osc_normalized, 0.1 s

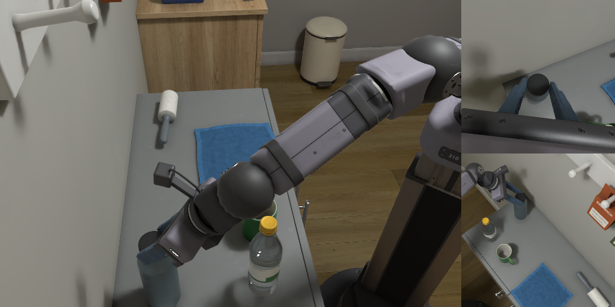R 615 -388 186, 9 -59 -80, -99 -14 -1, 51. Camera 885 -46 801, -59 -41 -69, -57 82 0

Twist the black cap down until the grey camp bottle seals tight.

[0.000, 0.000, 0.000, 0.000, 0.000, 0.000, -0.02]
